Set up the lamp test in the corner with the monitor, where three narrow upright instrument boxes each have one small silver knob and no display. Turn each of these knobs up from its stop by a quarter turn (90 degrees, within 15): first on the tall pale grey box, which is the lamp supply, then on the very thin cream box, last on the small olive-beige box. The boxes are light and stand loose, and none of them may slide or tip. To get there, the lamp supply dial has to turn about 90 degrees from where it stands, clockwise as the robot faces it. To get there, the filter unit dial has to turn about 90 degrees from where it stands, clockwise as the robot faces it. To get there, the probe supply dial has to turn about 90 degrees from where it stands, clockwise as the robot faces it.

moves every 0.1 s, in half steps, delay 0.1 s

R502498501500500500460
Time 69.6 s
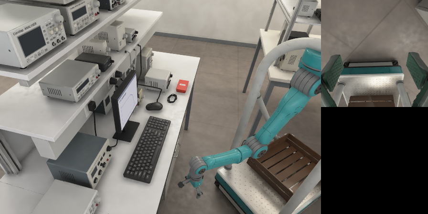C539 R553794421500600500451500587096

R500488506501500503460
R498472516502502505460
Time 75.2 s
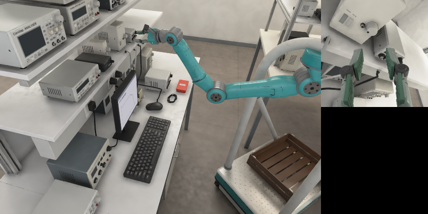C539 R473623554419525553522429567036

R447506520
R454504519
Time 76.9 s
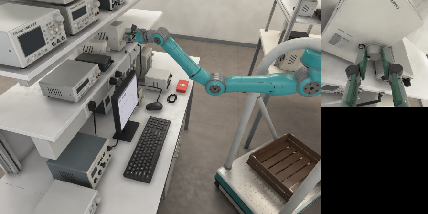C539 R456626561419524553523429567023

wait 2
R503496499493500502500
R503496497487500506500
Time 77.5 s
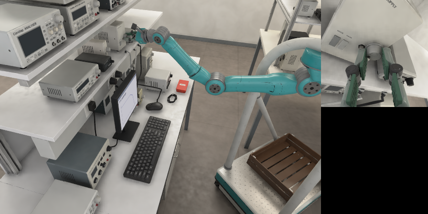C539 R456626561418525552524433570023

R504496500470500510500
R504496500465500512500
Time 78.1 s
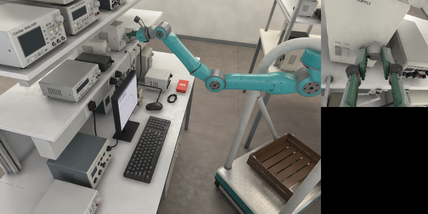C539 R456626561414532541531469590023

R503496499465498512500
R504496500465498512500
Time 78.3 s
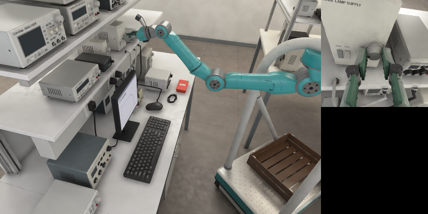C539 R456626561413533536532483593023

R504496500463500512500
R503496499464500510500
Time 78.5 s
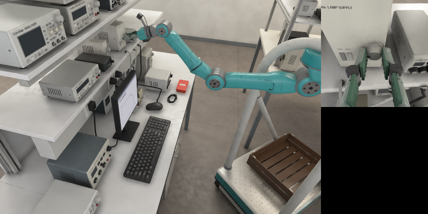C539 R456626561411534532532493595023

R503496499466500510500
R504496500465500512500
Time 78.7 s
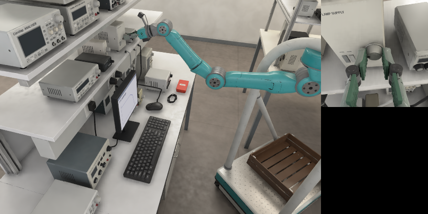C539 R456626560410534526532512594023

R504496500465500512500
R504496500465500512500
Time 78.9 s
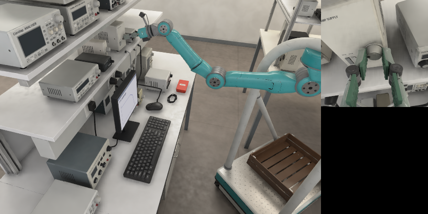C539 R456626560408533522531526591023

R504494500465500512500
R504494500465500512500
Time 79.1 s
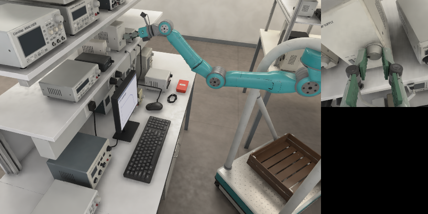C539 R456626560407532518530536588023

R504494500468500511500
R504494501470500512500
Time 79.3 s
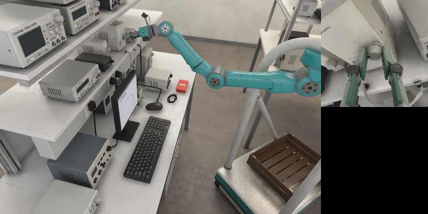C539 R456626560405529513527552581023

R504494501473500509500
R504494500480500507500
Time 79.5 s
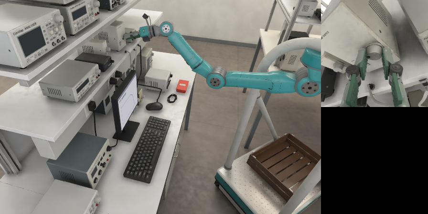C539 R456626560404527510525562574023

R504494500487502506500
R504494500492502503500
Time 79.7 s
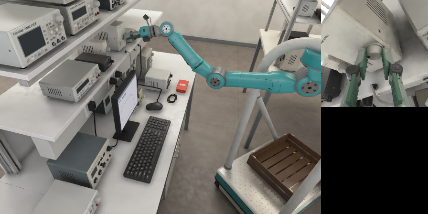C539 R456626560404525508523568570023

R504494500495500502500
hold
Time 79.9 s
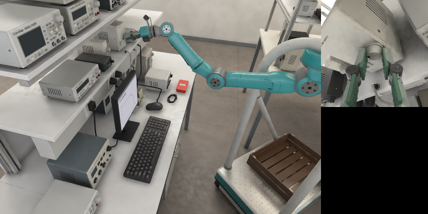C539 R456626560403524508523570568023

hold
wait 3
R504492500
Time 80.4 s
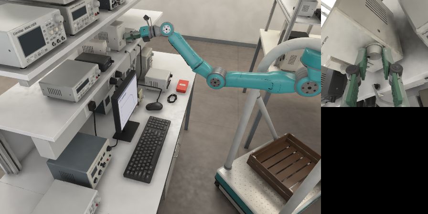C539 R456626561403524507523570568023

hold
hold
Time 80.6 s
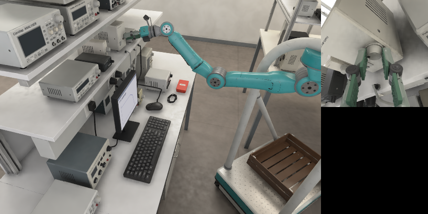C539 R456626561403524507523570568023

hold
R505494498500500500513
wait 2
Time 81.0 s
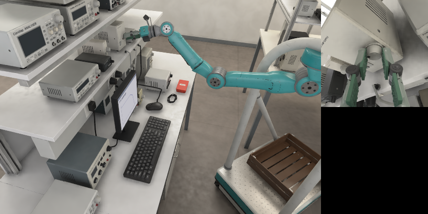C539 R456626561403525507523570568023

R503496499
hold
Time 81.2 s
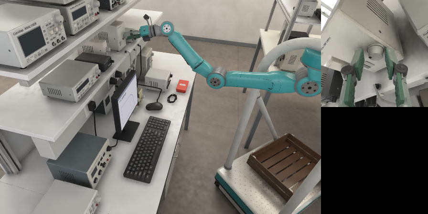C539 R457625560403525507523570568036

hold
hold
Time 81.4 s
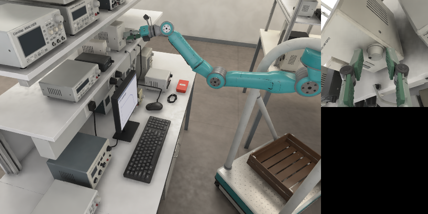C539 R456625560403525507523570568036

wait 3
R504498500
hold
hold
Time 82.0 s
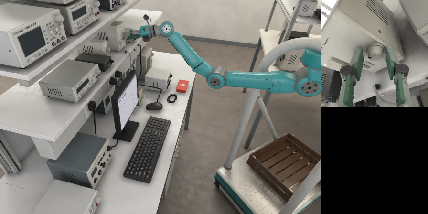C539 R456625560403525507523570568036

hold
R521494495
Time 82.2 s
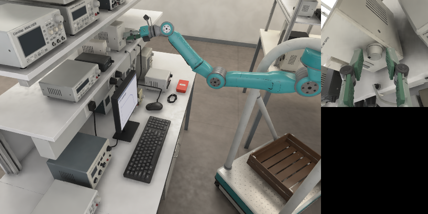C539 R456626560403525507523570568036

R538494491502500501500
R534498483513500499500
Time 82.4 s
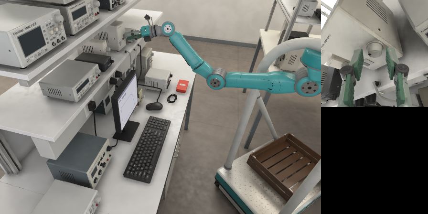C539 R459625560403525507523570568036

R523502474524500494500
R515504467531498491500
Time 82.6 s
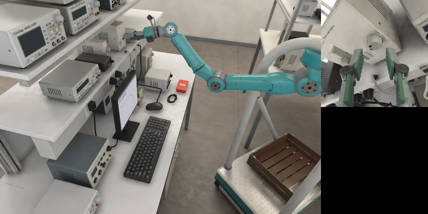C539 R462626558404525509524565572036

R510504468534498490500
R508506469536498490500
